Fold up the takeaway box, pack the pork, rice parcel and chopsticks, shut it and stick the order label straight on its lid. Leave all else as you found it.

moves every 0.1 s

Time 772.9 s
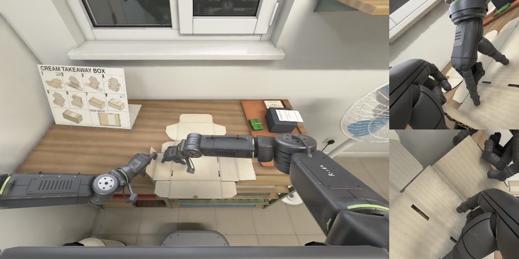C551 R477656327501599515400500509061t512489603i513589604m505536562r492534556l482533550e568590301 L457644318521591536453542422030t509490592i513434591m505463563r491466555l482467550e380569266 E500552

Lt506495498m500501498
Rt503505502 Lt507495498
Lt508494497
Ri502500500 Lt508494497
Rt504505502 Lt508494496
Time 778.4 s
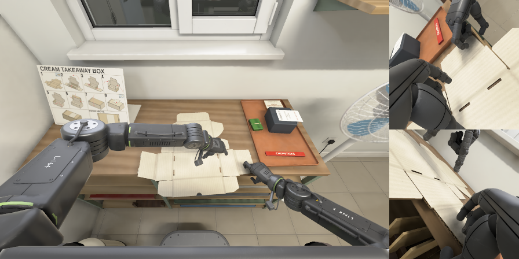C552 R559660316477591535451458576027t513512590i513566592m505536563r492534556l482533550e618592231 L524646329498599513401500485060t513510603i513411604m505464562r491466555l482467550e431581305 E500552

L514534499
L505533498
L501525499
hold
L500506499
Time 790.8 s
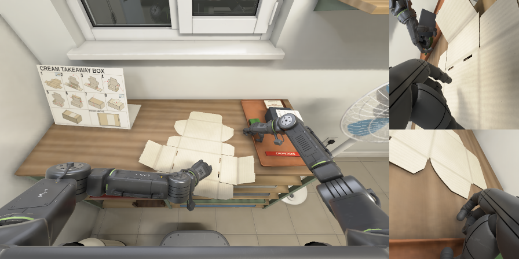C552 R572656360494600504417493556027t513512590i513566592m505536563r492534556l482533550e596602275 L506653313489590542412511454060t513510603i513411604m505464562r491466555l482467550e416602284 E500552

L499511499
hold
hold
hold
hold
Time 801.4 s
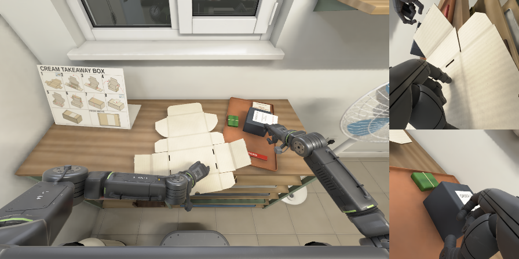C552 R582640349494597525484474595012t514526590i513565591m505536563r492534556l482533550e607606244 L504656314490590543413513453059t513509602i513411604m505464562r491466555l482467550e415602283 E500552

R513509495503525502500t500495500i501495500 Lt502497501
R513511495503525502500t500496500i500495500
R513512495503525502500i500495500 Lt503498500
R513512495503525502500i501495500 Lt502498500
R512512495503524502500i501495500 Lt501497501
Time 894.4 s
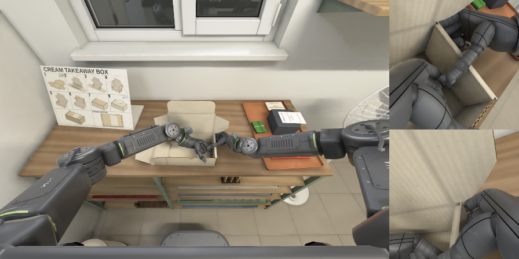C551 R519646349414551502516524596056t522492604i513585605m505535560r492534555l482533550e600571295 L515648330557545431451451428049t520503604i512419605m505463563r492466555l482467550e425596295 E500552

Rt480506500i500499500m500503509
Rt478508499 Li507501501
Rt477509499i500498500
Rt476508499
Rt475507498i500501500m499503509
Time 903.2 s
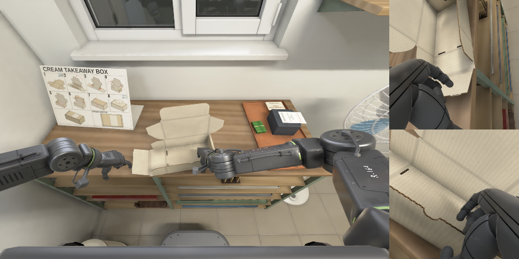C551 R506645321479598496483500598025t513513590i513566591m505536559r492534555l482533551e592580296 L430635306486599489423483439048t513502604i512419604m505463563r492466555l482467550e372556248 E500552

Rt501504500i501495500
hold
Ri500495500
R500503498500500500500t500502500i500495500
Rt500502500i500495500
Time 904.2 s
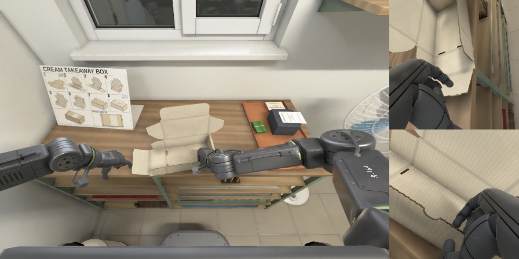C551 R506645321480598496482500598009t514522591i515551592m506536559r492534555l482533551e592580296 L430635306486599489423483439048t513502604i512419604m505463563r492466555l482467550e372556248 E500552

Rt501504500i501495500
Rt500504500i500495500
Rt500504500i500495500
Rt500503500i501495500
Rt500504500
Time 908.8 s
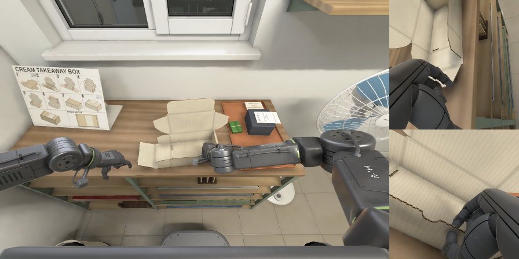C552 R510645327479598500500500600000t515532590i516543592m505538553r491536547l482535543e592581296 L430634306486599489423483439048t513502604i512419604m505463563r492466555l482467550e372556248 E500552

Rt502507497
hold
Ri501493496
Rt501503498i501497498
Rt500500499i500500501
Rt500499500i500501500
Rt500498500i499502500
Rt500498500i499503499
R500499499t500496500i499504500
Rt500491501i499510500m500500502r500500501l500500502
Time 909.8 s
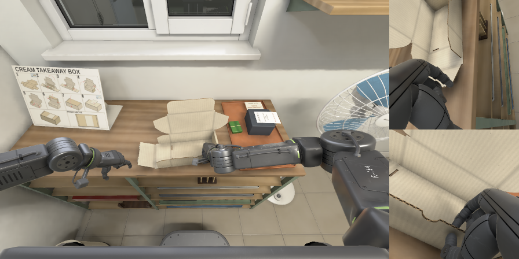C552 R510646327479598500500500600003t515528590i515548592m505538553r491536547l482535543e592581296 L430634306486599489423483439048t513502604i512419604m505463563r492466555l482467550e372556248 E500552

Rt499486501i498515500m500500505r500498505l500498504
Rt498484502i498518500r500499504l500499503
Rt498484505i498518503m500500505r500498504l501498504
Rt499484510i499517510m500501504r500498503l501499503
Rt500485512i500511512m500500503
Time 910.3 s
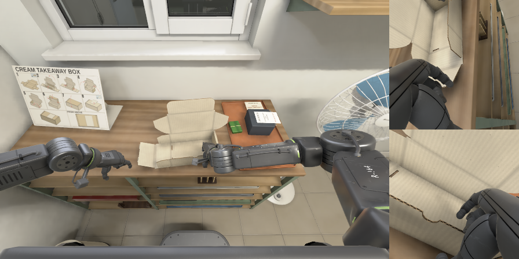C552 R510645327479598500500500600041t513504599i512576599m506538558r492533553l482533549e592580296 L430634306486599489423483439048t513502604i512419604m505463563r492466555l482467550e372556248 E500552

Rt500493507m500500504r500500502
R501501500t500498502i500503503m499500505l500500501
Rt499500500m499500505
Rt500499500m499500506r500501501
Rm500500507
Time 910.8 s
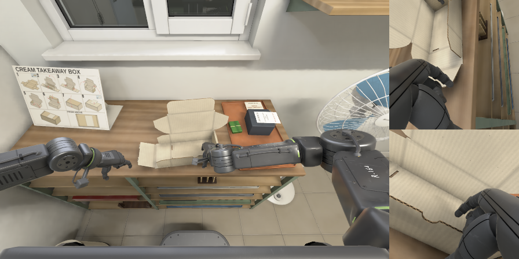C551 R510645328479598500500500600048t513498604i513580604m505536560r492534555l482533550e592580296 L430635306486599489423483439048t513502604i512419604m505463563r492466555l482467550e372556248 E500552

Rm500501507
R501494500m500501507
R501480500m500502507
R500471504500497502500
R497467510499493504500m500501498
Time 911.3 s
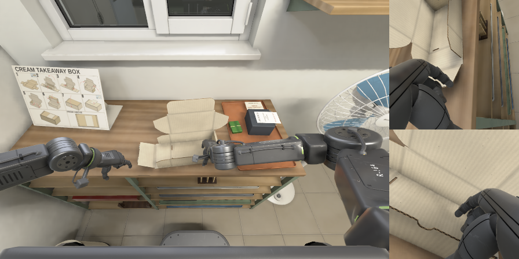C552 R510639328479598500498500600049t513498604i513580604m505537568r492534555l482533550e593578296 L430635306486599489423483439048t513502604i512419604m505463563r492466555l482467550e372556248 E500552

R495473517499488507500m500500496e510478502
R493483523498484509500m500499495
R492494527498482511500
R491505529498481512500
R493519524499484510500
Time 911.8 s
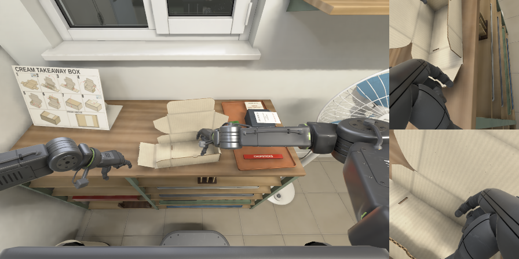C552 R506635337468594491476502597048t513498604i512580604m505536562r492534555l482533550e595572297 L430634306486599489423483439048t513502604i512419604m505463563r492466555l482467550e372556248 E500552

R497534516500490507500
R499544507e490523498
R500549501e489527496
R501546499
R501539498
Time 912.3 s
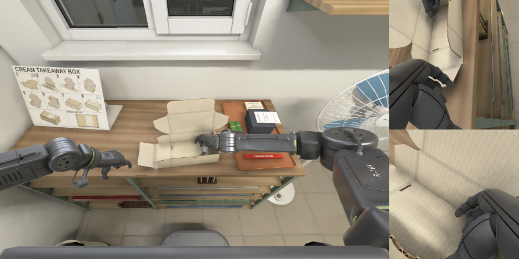C552 R505652340464593488470501595048t513498604i512580604m505536562r492534555l482533550e592579296 L430634306486599489423483439048t513502604i512419604m505463563r492466555l482467550e372556248 E500552

R501528498
R501516499
hold
Rt499501500
hold
Rt498501500
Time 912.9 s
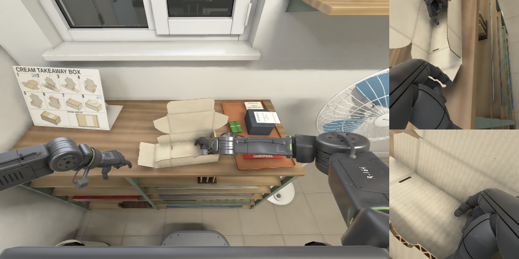C551 R505655341464593489470500595049t514497604i514581604m505536562r492534555l482533550e590583297 L430635307486599490423483439048t513502604i512419604m505463563r492466555l482467550e372556249 E500552

Li501500500
R500508498t497501500i498500500 Lt500485501i506493500
Lt500472501i507481494
Lt500465499i506482494
Rt497502500i498501500 Lt504460489i503485493
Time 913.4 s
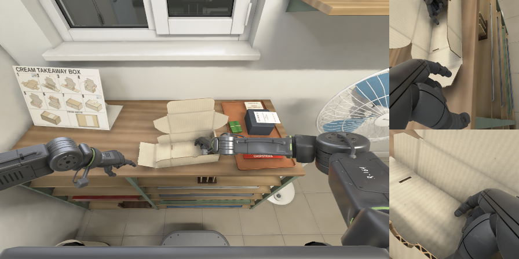C551 R505655341464593489470500595049t514497604i513581604m505536562r492534555l482533550e590583297 L430635307486599490423483439027t512472604i519401599m505463563r492466555l482467550e372556249 E500552

Rt496502500 Lt507461479i502486491
Lt508465475i502489492
Ri498500500 Lt506477477i502489491
Rt496502500 Li502490490
Li501491491
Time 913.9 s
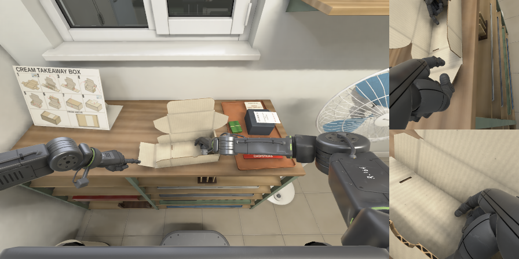C551 R505655341464593489470500595049t514497604i513581605m505536562r492534555l482533550e590583297 L430634307486599490423483439000t522431575i522383586m505463563r492466555l482467550e372556249 E500552

Rt496502500i498500500
hold
Rt495502500
hold
Ri498500500
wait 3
L501500501
hold
hold
Rt496503500
hold
Rt496504500
Rt497504500
L503503500500499500500
Rt498505500 L511513496500496500500
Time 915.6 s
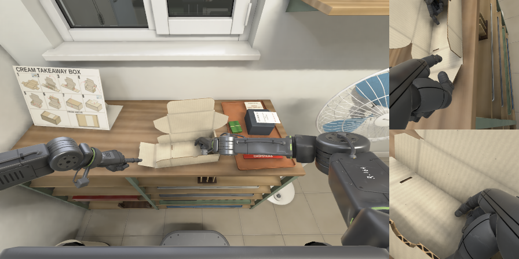C551 R505655341464593489470500595048t513498604i512581605m505536562r492534555l482533550e590583297 L431635307486599490423483439000t522429573i523379581m505463563r492466555l482467550e372556249 E500552

L521525492500492500500
Rt498505500 L528533488500489500500
Rt498506500 L533535488500488500500
L536530492500491500500
L535523500
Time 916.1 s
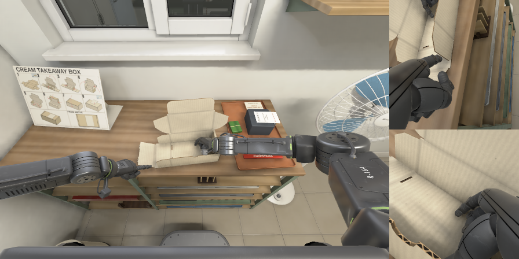C551 R505655341464593488470500595048t513499604i513582605m505536562r492534555l482533550e590582297 L440646303487598487431482430000t522429573i523379581m505463563r492466555l482467550e375562258 E500552

Rt498507501 L527514515501501499500
L516508530501507499500
Rt498508501i498498500 L509503541500514499500
Ri498498499 L506501547500518500500e518494538
L510499548500521500500i499500498e521492541
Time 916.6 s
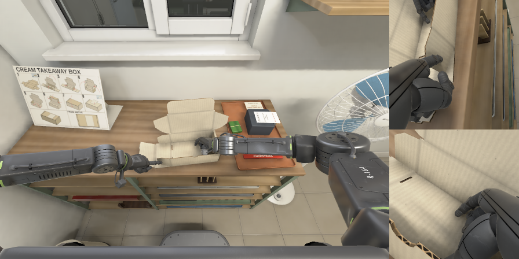C551 R505655341464593488470500595048t513498604i513581604m505536562r492534555l482533550e590582297 L447650314487598489424482437000t522429573i523380583m505463563r492466555l482467550e381565271 E500552

Rt499510501 L516498545501523499500i498497495e524491542
L524500537502523498500i498496493
L529501529503522495500i498494493
Ri498498501 L532504517504522493500
L532505507504521491500i500500502
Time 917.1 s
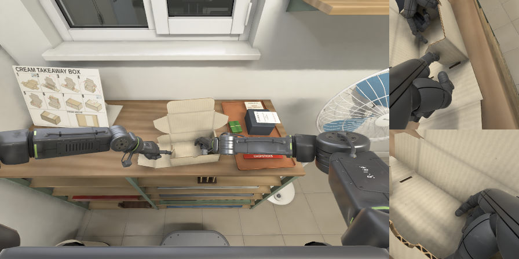C551 R505655341464593488469501595049t514498604i513581604m505536562r492534555l482533550e590582297 L456650327488599494408487463000t522429573i520377577m505463563r492466555l482467550e390564285 E500552

L530507496504521489500i502504506
L523508491503517490500i504507508
L507503498502506496500i506508508
L489498508500495504500i507506505
Rt498511500 L476494509498485508500i506501500
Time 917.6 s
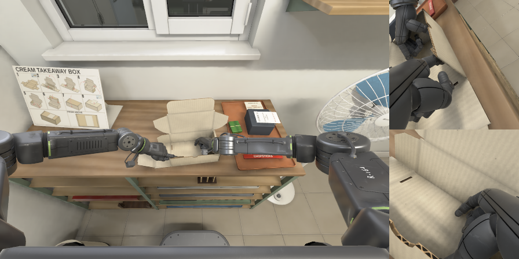C551 R505655341464593488470500595048t514498604i513581604m505536562r492534555l482533550e590582297 L463652327496600499402496479000t522429573i525385587m505463563r492466555l482467550e392568287 E500552

Ri498497500 L468492505497481510500i502495494e490481494
L461491499496482510500i497490488e485481487
Ri498496501 L456489498496486510500i491489486e484480485
L450487509496495510500i494496496e487484487
L449487523497504509500i498502503
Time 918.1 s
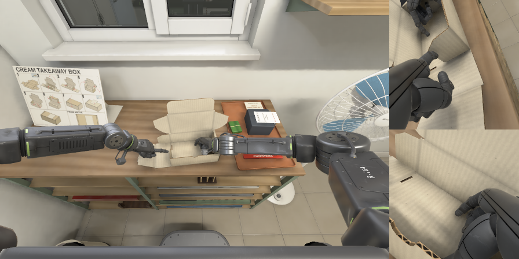C551 R505655341464593488469500595047t514499604i513582605m505536562r492534555l482533550e590582297 L447648329483598493410482460000t522429573i521374574m505463563r492466555l482467550e387561283 E500552

L454491541498513506500i502505507
L465496549499516502500
Ri498495500 L479499539500513500500
Rt498510500 L490500523i500501501
Ri498495500
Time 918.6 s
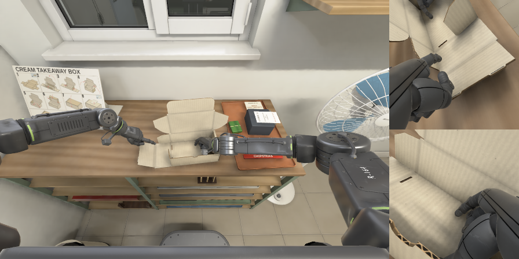C551 R505655341464593488470500595047t514499604i513582604m505536562r492534555l482533550e590582296 L434646343478597494406477474000t522429573i522379581m505463563r492466555l482467550e390562286 E500552

hold
hold
Ri498494501
L500501504500501500500
L497502520500504500500
L497503535500506500500
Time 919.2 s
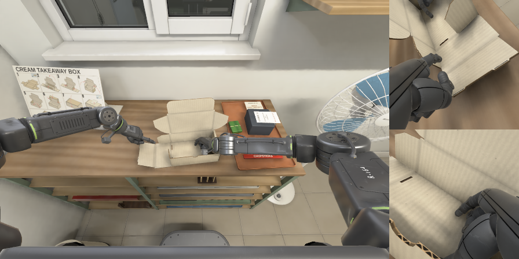C551 R505655341464593488470500595047t514500604i513582605m505536562r492534555l482533550e590582297 L433646345478597495406477476000t522429573i522380581m505463563r492466555l482467550e391563287 E500552

Ri498493501 L506505537
L518506525
L523506500500498499500e508500506
L523505477501493498500e491492493
L523504461501487497500
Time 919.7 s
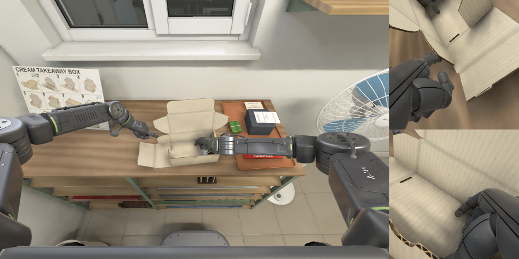C551 R505655341464593488470500595046t514500604i513581605m505536562r492534555l482533550e590583296 L438649351478598495405478478000t522429573i522380581m505463563r492466555l482467550e397566292 E500552

L525503455501482497500i501500500
L531502458501479497500i502500500
L537503464501477496500i504500500
L543504474501477496500i505501501
Ri499493500 L546505484501476496500i506501502
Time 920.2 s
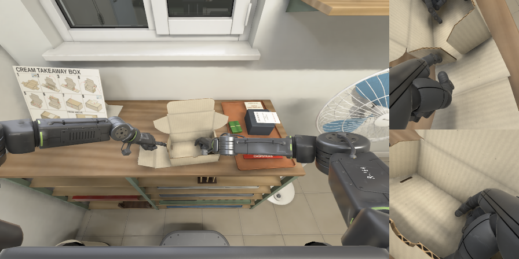C551 R505655341464593488470500595046t514500604i512581605m505536562r492534555l482533550e590583297 L450650337483598492414482452000t522429573i523381582m505463563r492466555l482467550e393561289 E500552

L544506495502477495500i505502502
L540507504504477494500i502499499
L533508513506477492500i497497496
Ri498492501 L525507515507480492500i493494492
L510503506503491496500i490493490
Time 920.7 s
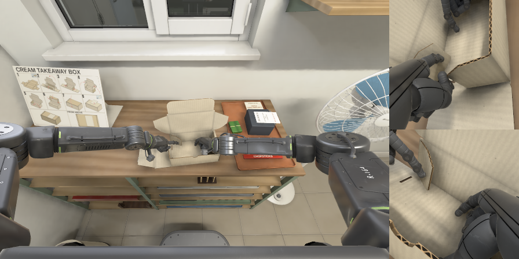C551 R505655341464593488470501595046t515500604i513581604m505536562r492534555l482533550e590582297 L465653338493600493432491427000t522429573i524380582m505463563r492466555l482467550e397569291 E500552

L494498493499503501500i490493491e497491500
L482494486496512504500i493498497
L474493485495517505500i499503504
L469493491496519505500i507507510
L464491497497519504500i513507509e487480491
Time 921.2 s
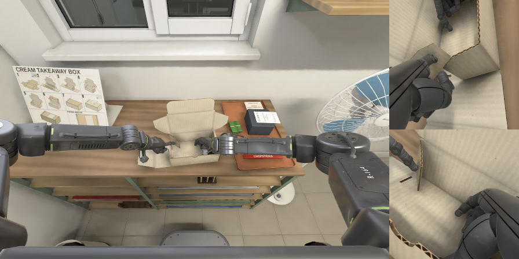C551 R505655341464593488470500595046t514500604i513581604m505536562r492534555l482533550e590582297 L459651334489599492424486437000t522429573i517378580m505463563r492466555l482467550e395563291 E500552

L458487501498516502500i513507507e482486483
Ri498491502 L453481501499512500500i503501500e476486475
L451473498500507499500i496497497e471486466
L455470495501502498500e472487464
L469476495
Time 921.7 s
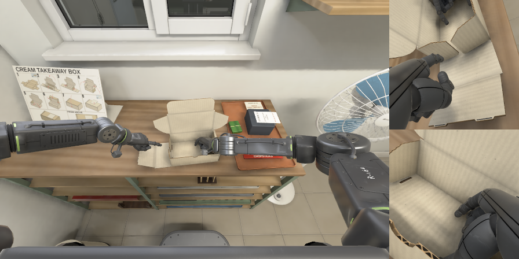C551 R505655341464593489470500595045t515501604i512580605m505536562r492534555l482533550e590583296 L442643334487599493415485449000t522429573i524380582m505463563r492466555l482467550e385557281 E500552

Rt498508501 Li499499499
Ri499492500
hold
hold
hold
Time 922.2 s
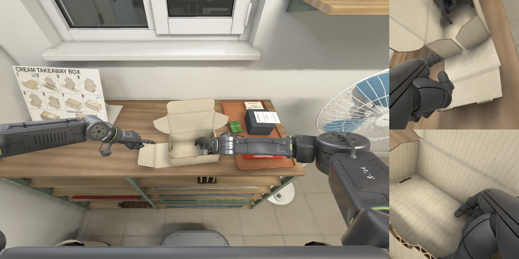C551 R505655341464593489470500595046t515500604i513580605m505536562r492534555l482533550e590583296 L438640333488599493415486449000t522429573i523379581m505463563r492466555l482467550e383555276 E500552

Ri498493500 L498498502499494495500t498515511i494518513
L496497505498488491500t493546519i490547512
Ri498493501 L494496507497483488500t494560521i492543511
L493496508496481486500t494548516i496520508
Ri498494501 L494495508496480486500t496534512i499499510
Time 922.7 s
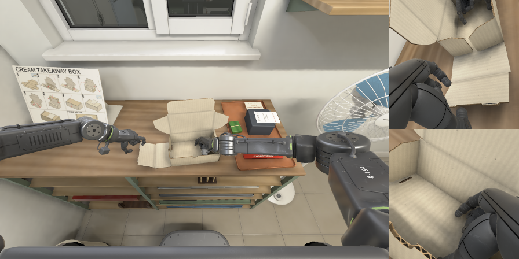C551 R505655341464593489470500595045t515500604i512580605m505536562r492534555l482533550e590582296 L436639334500599489423493437027t515483597i513423598m505463563r492466555l482467550e381557274 E500552

L494495508496480485500t498521508
L494496508496480486500i500497503
L494496508496480486500
L494496507496480486500t499503500
L493496507497480485500
